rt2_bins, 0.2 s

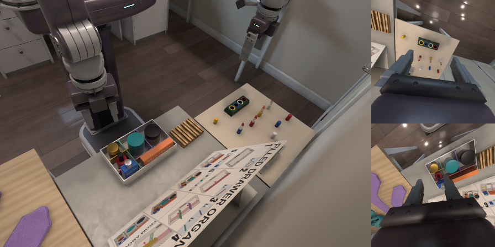R 411 -190 195, 0 0 -100, 27 96 0, 50. L 485 340 247, 0 1 -100, -13 99 0, 94. Base. Camera 776 -300 645, -39 48 -79, 67 74 12

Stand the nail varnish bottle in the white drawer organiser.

1 128 128 128 128 128 128 119 128 128 128 128 128 128 0 128 128 128
